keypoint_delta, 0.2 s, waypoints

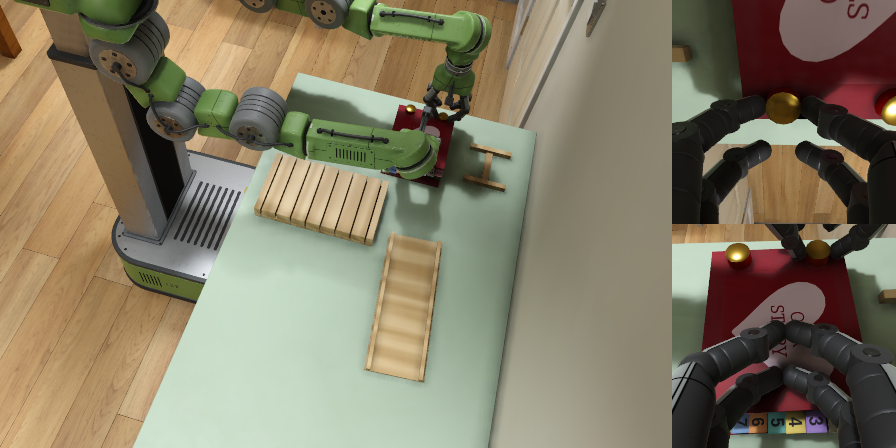R 256 1147 918, 22 70 67, 96 -2 -29, 0, tips 19 -5 146, 18 8 146, -18 5 145, -18 -8 145. L 327 1156 1033, 2 100 6, -96 0 28, 22, tips 19 18 147, 18 -20 147, -18 -17 147, -18 17 147. Base. Camera 1219, 5 85 52, 100 -6 0

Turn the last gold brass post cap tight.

R500515501495499500495500501t500503499i500497498m500498500r500503500 L502503499497500504504500496t500499500i500499500m500508500r500492500 B500500501
